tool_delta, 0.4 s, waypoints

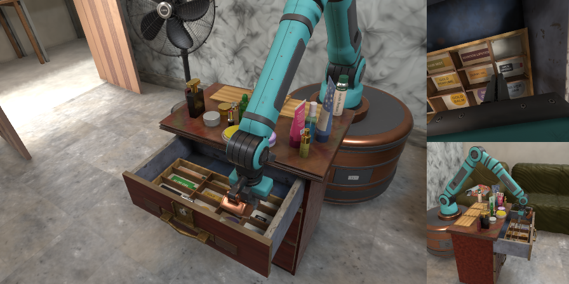R 63 635 543, 7 99 10, 83 0 -56, 3. Camera 1152, -5 59 80, 100 8 0

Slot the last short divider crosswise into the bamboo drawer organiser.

R500500510500497500497
